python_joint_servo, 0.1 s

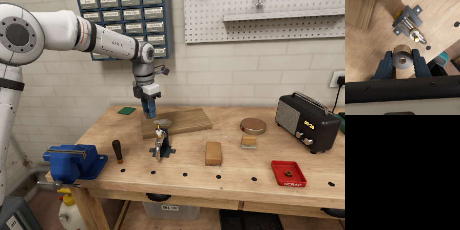R joints 36 26 86 0 67 -162, 519 -331 192, 0 0 -100, -81 -58 0, 33. Torso joints 489. Camera -171 -385 550, 88 -4 -48, -8 -99 -6
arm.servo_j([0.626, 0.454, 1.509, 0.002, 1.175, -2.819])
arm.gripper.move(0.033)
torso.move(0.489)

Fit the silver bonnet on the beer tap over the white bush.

arm.servo_j([0.674, 0.469, 1.510, -0.001, 1.159, -2.852])
arm.gripper.move(0.023)
